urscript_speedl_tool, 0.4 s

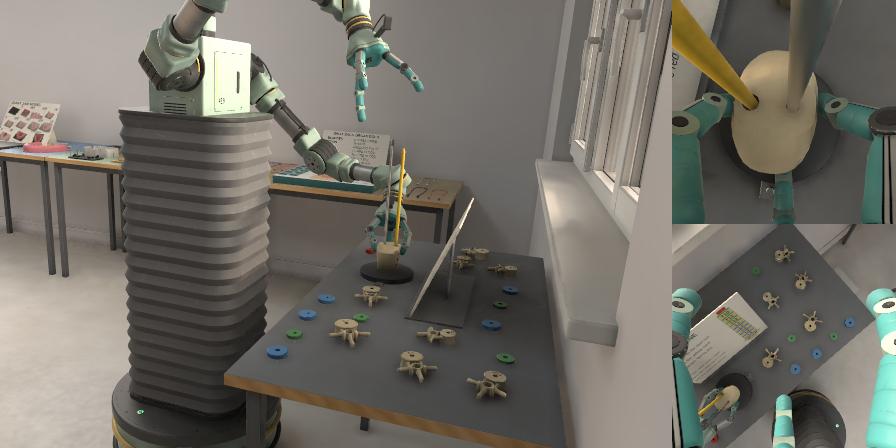R 96 30 1212, 30 82 -48, -95 29 -11, 142, tips 0 -82 147, 71 41 147, -71 41 147. L 166 458 1496, -11 74 -66, -92 -32 -21, 68, tips 0 36 146, 35 -27 148, -39 -23 147. Base. Camera 523, 1 25 97, 100 -5 0

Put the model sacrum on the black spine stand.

speedl(in_tool([0.000, 0.000, 0.000, 0.00, 0.00, 0.00]), a=5) # right
rq_move(0) # right
set_thumb([0.000, 0.000, 0.000]) # right
set_index([0.000, 0.000, 0.000]) # right
set_middle([0.000, 0.000, 0.000]) # right
speedl(in_tool([-0.001, -0.001, 0.000, 0.00, 0.00, 0.00]), a=5) # left
rq_move(81) # left
set_thumb([0.000, 0.060, 0.004]) # left
set_index([0.034, -0.020, 0.001]) # left
set_middle([0.000, 0.000, 0.000]) # left
set_base([0.000, 0.000, 0.000])
